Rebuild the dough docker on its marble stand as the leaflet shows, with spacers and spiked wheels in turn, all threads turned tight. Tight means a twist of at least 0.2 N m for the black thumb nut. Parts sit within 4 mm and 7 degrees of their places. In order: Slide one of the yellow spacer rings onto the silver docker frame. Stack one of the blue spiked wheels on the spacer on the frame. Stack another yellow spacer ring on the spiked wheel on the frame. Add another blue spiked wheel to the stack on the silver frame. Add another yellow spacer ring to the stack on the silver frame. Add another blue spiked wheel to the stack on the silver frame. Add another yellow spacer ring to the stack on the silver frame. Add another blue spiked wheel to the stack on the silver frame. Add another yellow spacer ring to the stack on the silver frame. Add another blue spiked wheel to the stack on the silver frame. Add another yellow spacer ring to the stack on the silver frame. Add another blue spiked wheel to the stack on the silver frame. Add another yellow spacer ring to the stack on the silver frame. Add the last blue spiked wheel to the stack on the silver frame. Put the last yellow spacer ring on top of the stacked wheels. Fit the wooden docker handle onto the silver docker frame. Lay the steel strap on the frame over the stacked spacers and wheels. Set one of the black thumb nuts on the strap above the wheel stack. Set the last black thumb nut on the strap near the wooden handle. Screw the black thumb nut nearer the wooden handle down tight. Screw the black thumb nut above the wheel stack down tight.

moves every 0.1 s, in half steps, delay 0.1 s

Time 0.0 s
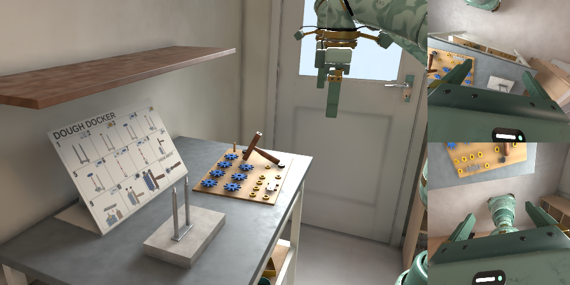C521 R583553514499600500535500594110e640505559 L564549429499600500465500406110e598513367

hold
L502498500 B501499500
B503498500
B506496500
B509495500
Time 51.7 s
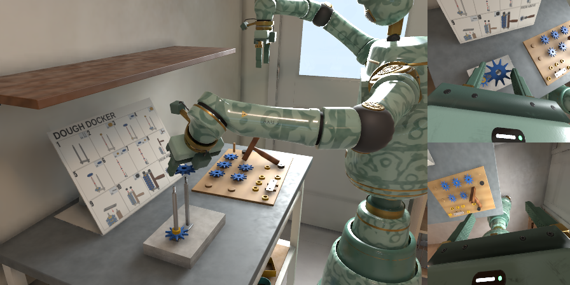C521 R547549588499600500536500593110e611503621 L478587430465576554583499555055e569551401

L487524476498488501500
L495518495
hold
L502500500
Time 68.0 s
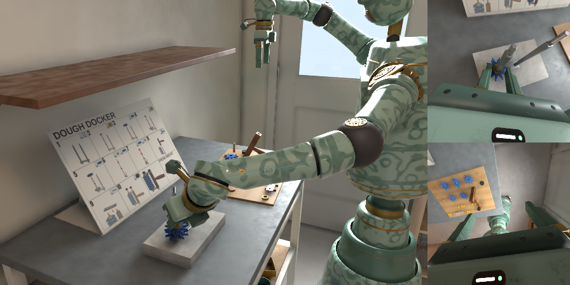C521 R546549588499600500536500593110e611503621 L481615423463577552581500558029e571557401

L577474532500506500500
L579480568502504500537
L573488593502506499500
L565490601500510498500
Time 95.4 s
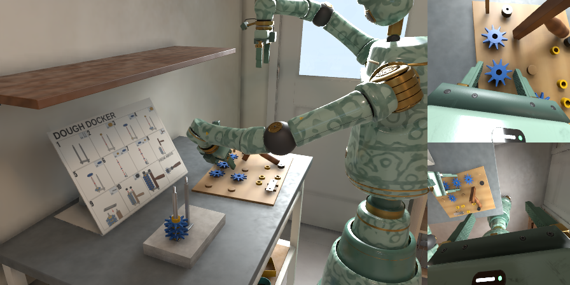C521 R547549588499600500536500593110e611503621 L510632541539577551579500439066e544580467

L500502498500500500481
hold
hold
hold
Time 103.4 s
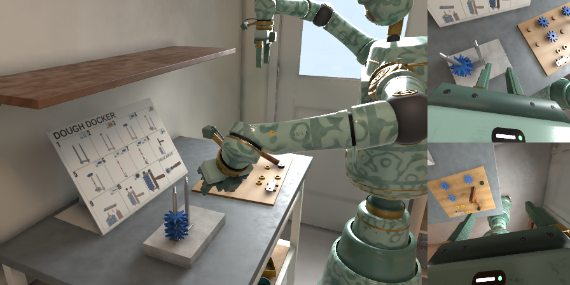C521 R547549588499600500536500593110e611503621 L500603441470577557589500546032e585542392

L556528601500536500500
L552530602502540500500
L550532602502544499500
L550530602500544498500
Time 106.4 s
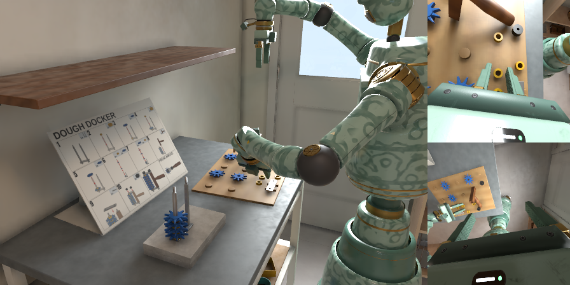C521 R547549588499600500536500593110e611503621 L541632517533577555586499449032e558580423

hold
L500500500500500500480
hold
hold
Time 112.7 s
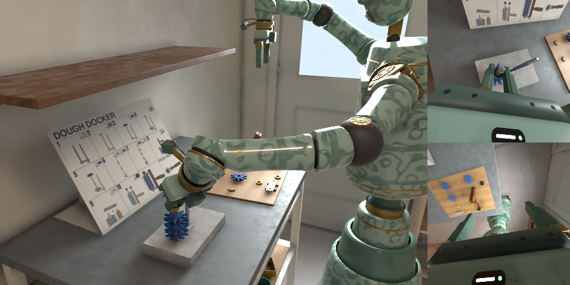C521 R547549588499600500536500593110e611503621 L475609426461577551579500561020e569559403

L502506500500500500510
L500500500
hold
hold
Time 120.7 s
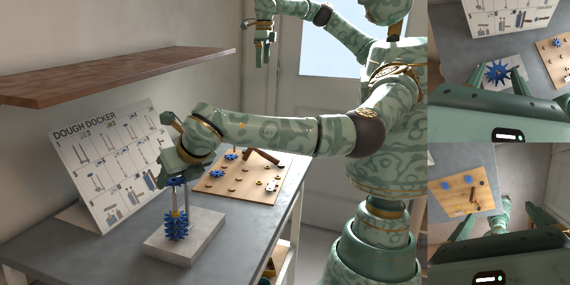C521 R547549588499600500536500593110e611504621 L475591426461576551579500561055e569554401

hold
L502500500500500500500
hold
hold
hold
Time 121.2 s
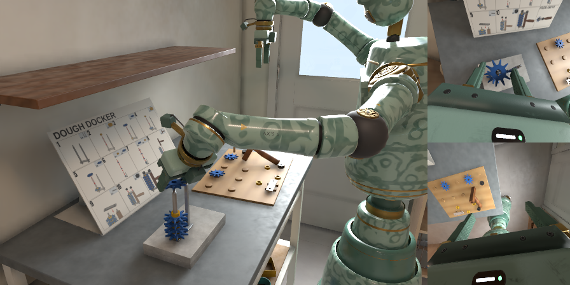C521 R547549588499600500536500593110e611504621 L475591426460576551579500561055e569554401

L500500502
L499504504
L499506504
L501510502
L502510500
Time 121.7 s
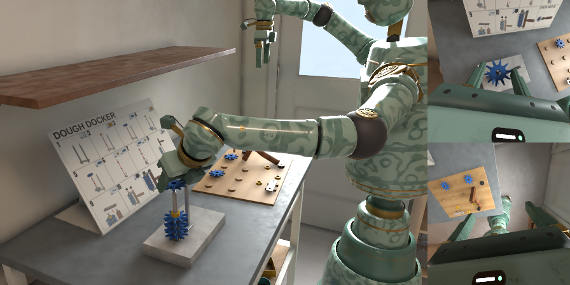C521 R547549588499600500536500593110e611504621 L475593426461577551579500561055e569554402

L502510499
L500510498
L500512500
L502512500
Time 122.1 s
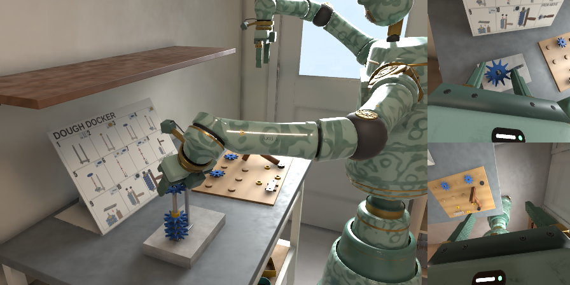C521 R547549588499600500536500593110e611504621 L475596426461576551579500561055e569555402

L502510500
L502510500
L500510500
hold
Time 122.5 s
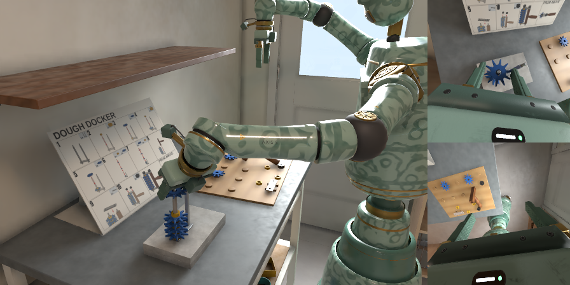C521 R547549588499600500536500593110e611504621 L475598426460576551579500561055e569555402

hold
L502498500
hold
L502502500
L502510500
L500524500
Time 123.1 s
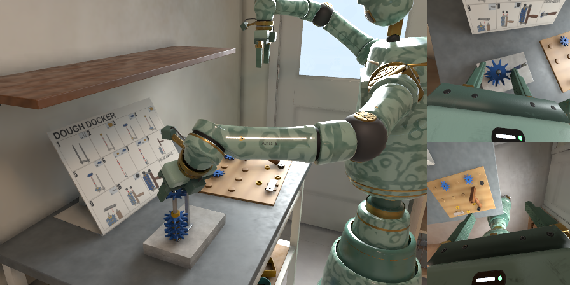C521 R547549588499600500536500593110e611504621 L475599426461576551579500561055e569556402

L500540500
L502546500
L500538500
L500524498
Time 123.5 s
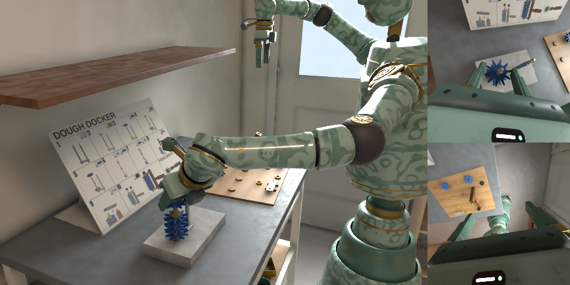C521 R547549588499600500536500593110e611504621 L475607426461577551579500561055e569558402

L502512500
L502504500500500500510
L500500500500500500508
L500498500
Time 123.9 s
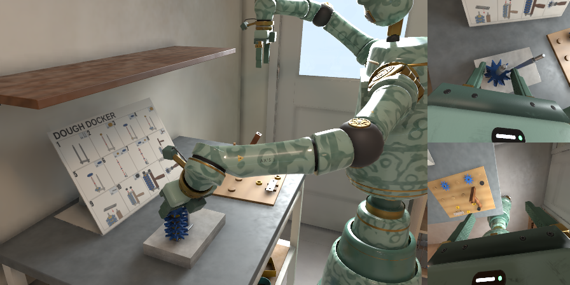C521 R547549588499600500536500593110e611504621 L475610426461576551579500561064e569559403

hold
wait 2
L506490493
L513478487500502500500
L525460479500506500500
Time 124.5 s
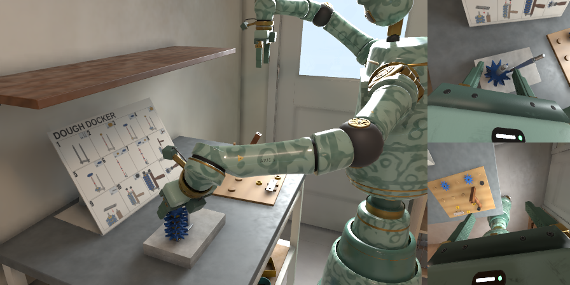C521 R547549588499600500536500593110e611504621 L476607425461576551579500561063e570558402

L540448478500510500500
L563446496500514500500
L582458527500518500469
L587482557500518498500
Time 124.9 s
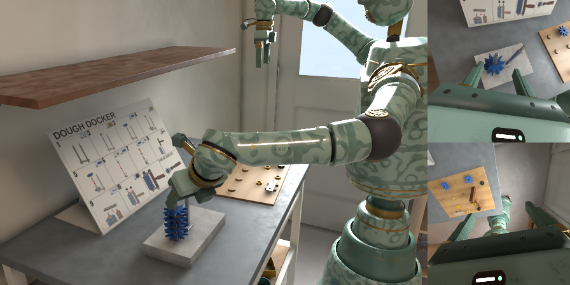C521 R547549588499600500536500593110e611504621 L485599423464577553584501555063e579548395

L583504575500518498500
L577516584500522498500
L576522588502526499500
L576522588502528499500
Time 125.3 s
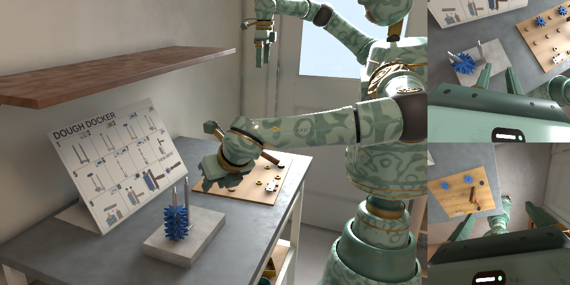C521 R547549588499600500536500593110e611504621 L501599438472577557590501543032e587540392

L574524587500532498500
L574524589500536500500
L573528591502538500500
L572528589502538499500
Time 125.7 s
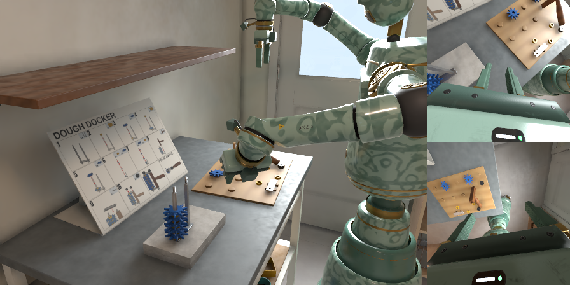C521 R547549588499600500536500593110e611504621 L517604457486577562598501521032e587540392

L570526586500538498500
L567526590500538498500
L565526591500536500500
L561526590500534500500
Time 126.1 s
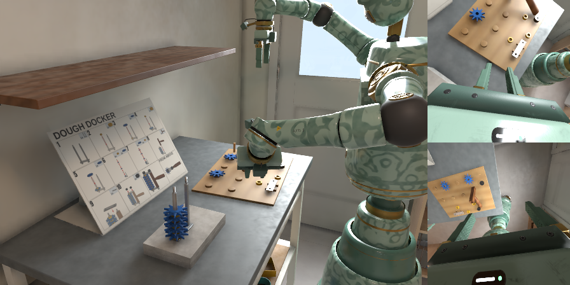C521 R547549588499600500536500593110e611504621 L531610475504577564600500494032e581548394

L559524592500532500500
L556522593500530498500e451558536
L554522595500528500500e448560545
L552522596500526500500
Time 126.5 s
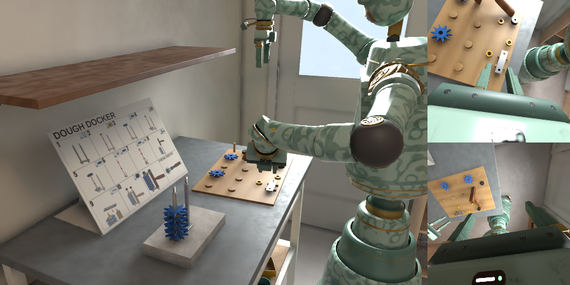C521 R547549588499600500536500593110e611503621 L543615494518577561596500472032e571561402

L548526593500524500500
L542526584500522500500
L535526572500520500500
L523524544502516500500
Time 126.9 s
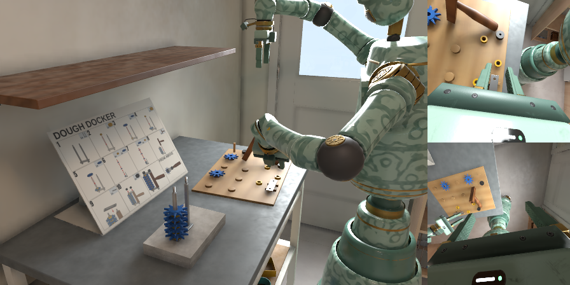C521 R547549588499600500536500593110e611503621 L553621513529577557590500455032e561574415

L512520519502512500500
L505512503
L502502500500502500500
hold
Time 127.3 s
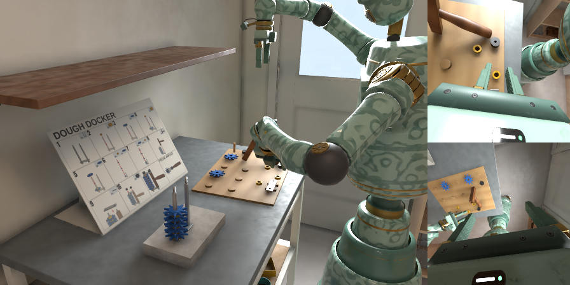C521 R547549588499600500536500593110e611503621 L555624517533576555586500449032e560577418

hold
hold
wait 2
L500508500
L500518500
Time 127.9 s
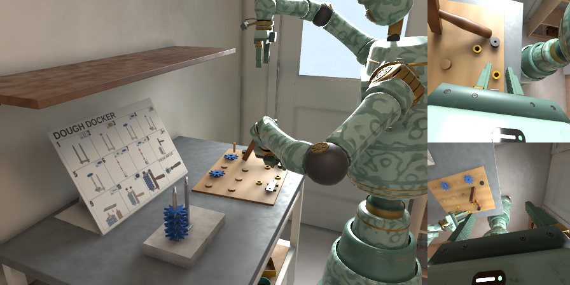C521 R547549588499600500536500593110e611503621 L555624517533577555586500449032e560577418

L500528500
L500534498
L500530498
L500522500
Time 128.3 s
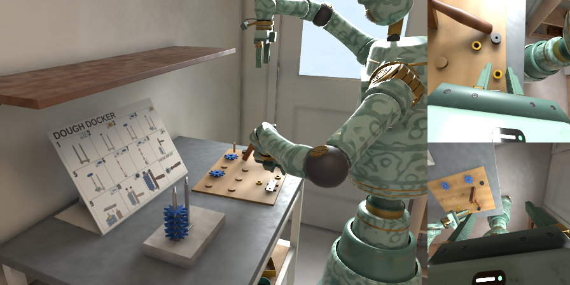C521 R547549588499600500536500593110e611503621 L555631517533576555586500449032e561579418

L500512500
hold
hold
L502500499500500500480
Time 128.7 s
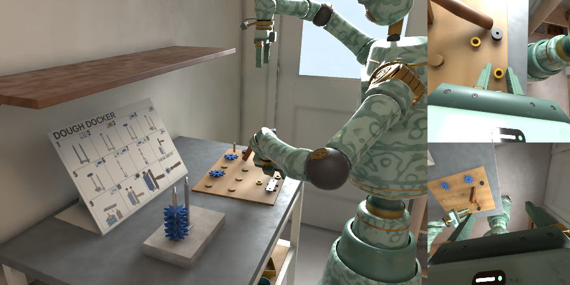C521 R547549588499600500536500593110e611503621 L555632517533576556586500449032e561580419

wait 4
L500500500500500500492
hold
hold
L500490500498496500500
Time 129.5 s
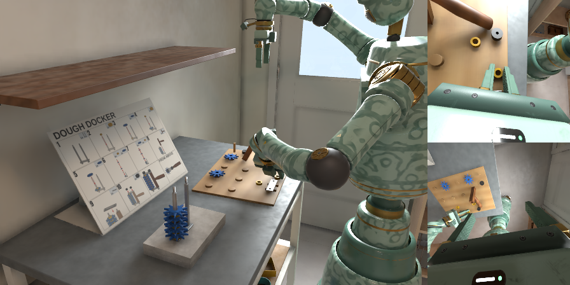C521 R547549588499600500536500593110e611503621 L555632517533576556586500449019e561580418

L495476495498492500500
L478460479500486502500
L461450458502482500500
L444448440502480500500
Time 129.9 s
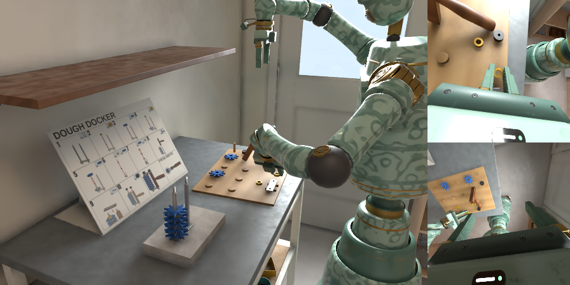C521 R547549588499600500536500593110e611503621 L552627514528577557590500456019e563574414

L432450429500480500500
L427452424500482500500
L427452424500482500500
L428454422500480500500
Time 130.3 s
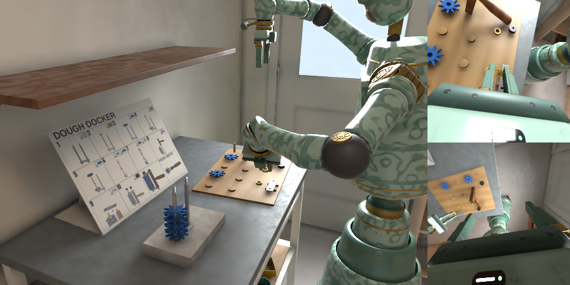C521 R547549588499600500536500593110e611503621 L536615497519576562595500470019e568564405

L428454422500478500500
L428454420500478500500
L429456418500476500500
L429456418500472500500
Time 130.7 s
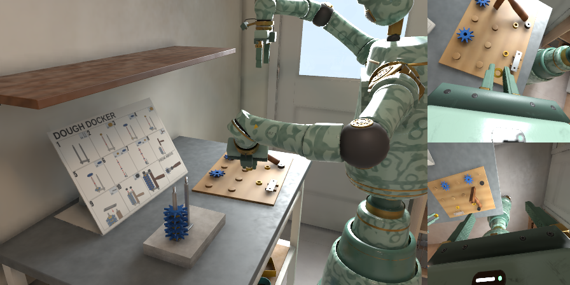C521 R547549588499600500536500593110e611503621 L520606480509576564599500486019e572556400

L431458416498470500500
L432458414498468501500
L432460414500466502500
L430462414500466500500
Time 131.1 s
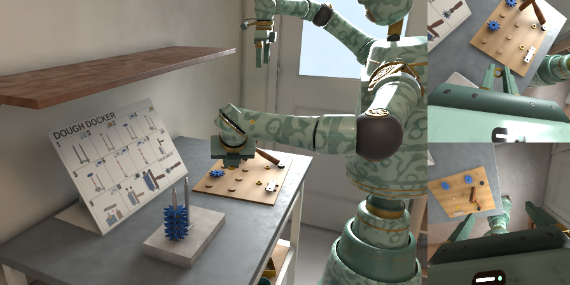C521 R547549588499600500536500593110e611503621 L506597463494576564600500509019e575552397

L428464413500466500500
L428468411500464500500
L428468411498462501500
L424470411498462501500
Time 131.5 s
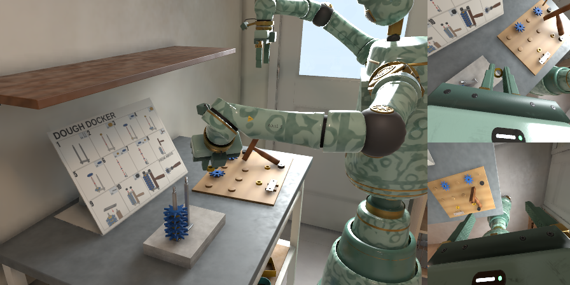C521 R547549588499600500536500593110e611503621 L492591447481576562595499530019e574551398

L425476415498462501500
L433488425500464502500
L445500438498468501500
L466512461498476501500
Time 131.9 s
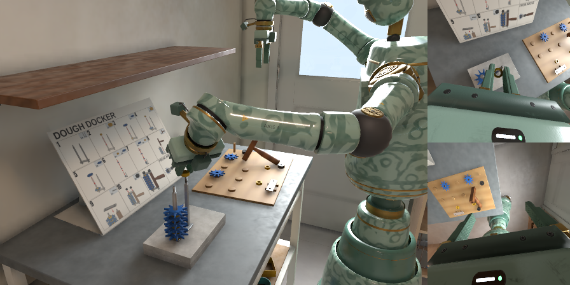C521 R547549588499600500536500593110e611503621 L477587428465576554583499556019e569553402

L486518482498484501500
L497516497
L500506500500498500500
hold
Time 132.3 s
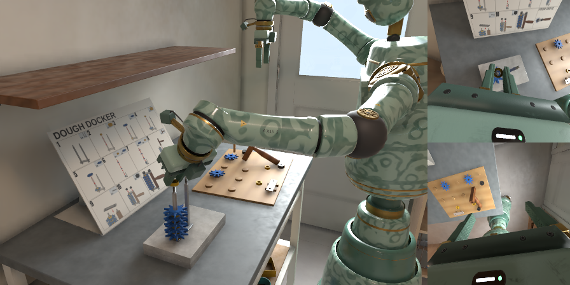C521 R547549588499600500536500593110e611503621 L475590426460577551579500561019e569554402

hold
hold
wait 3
L502502500
L501506502
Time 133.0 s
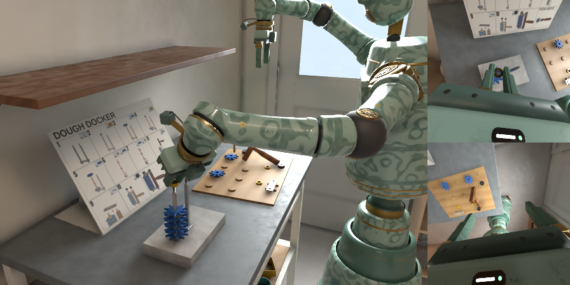C521 R547549588499600500536500593110e611503621 L475590426461577551579500561019e569554402

L502510500
L500510500
L500510498
L500510500
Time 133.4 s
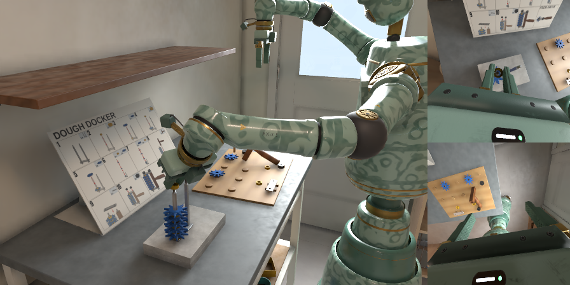C521 R547549588499600500536500593110e611503621 L475593426461577551579500561019e569555402

L502512500
L502512500
L502510500
L500510500
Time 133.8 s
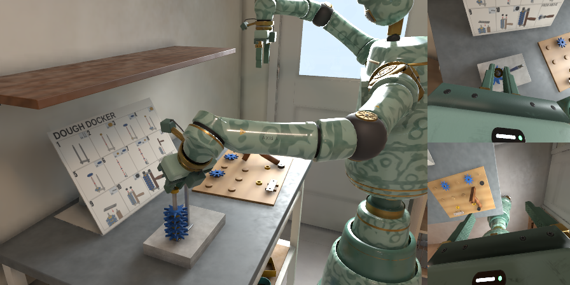C521 R547549588499600500536500593110e611503621 L475595426461577551579500561019e569555402

L500508500
L502504500
hold
hold
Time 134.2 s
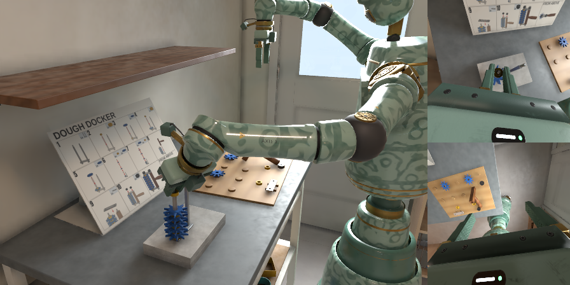C521 R547549588499600500536500593110e611503621 L475596426461577551579500561019e569555402

hold
L500508500
L500516500
L500530500
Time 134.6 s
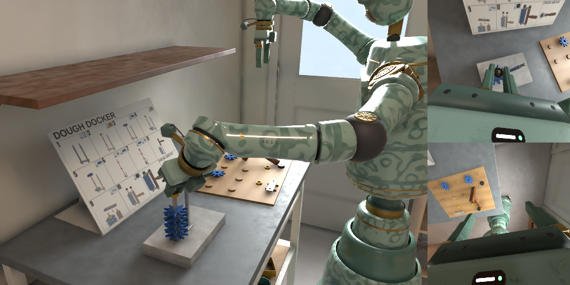C521 R547549588499600500536500593110e611503621 L475598426461577551579500561019e569556402

L500538500
L502534500
L502522499
L502512499
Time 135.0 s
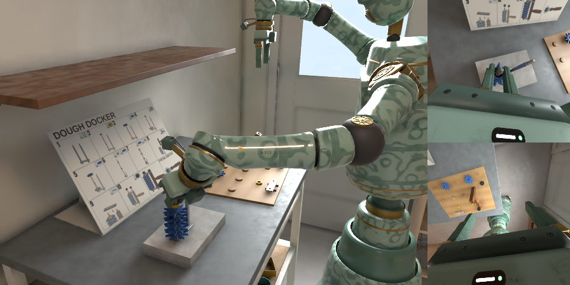C521 R547549588499600500536500593110e611503621 L475605426461577551579500561019e569558402

L500504500500500500510
hold
L500500500
L502500500
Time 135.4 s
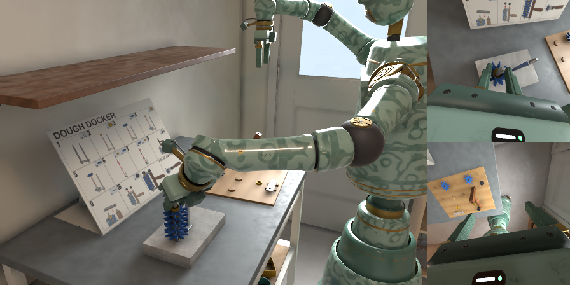C521 R547549588499600500536500593110e611503621 L475606426461577551579500561029e569558403

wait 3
L508494492500502500500
L519490482500504500500
L543484481500510500500
L565482493500514500500
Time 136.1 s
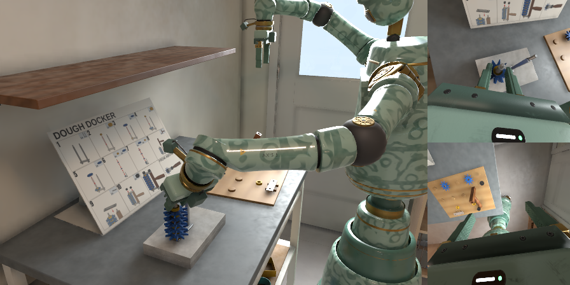C521 R547549588499600500536500593110e611503621 L477605424462577551580500560029e572556400

L578486526500516500500
L580496564500516500537
L569504592500518498500
L554508605502522499500
